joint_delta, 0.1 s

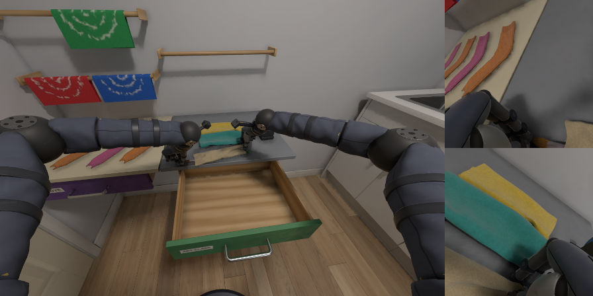R joints 96 28 -103 78 72 -51 52, 688 -104 820, -1 8 -100, 99 15 0, 0, tips 15 39 125, 24 50 125, 6 47 125, -10 41 60, -21 40 54. L joints 102 28 -110 96 67 -94 123, 586 175 816, 1 -1 -100, -58 -82 0, 0, tips 15 -43 124, 23 -50 125, 7 -50 125, -10 -42 59, -21 -41 53. Torso joints 533. Base. Head 0 39. Camera 136 0 1256, 78 0 -63, 0 -100 0

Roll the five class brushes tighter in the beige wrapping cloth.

Rt500506499i499496498m500499499r500500499l500500500 L498492502492501500499500t501491497i498506498m500504498r500499497l500500499 B500500500
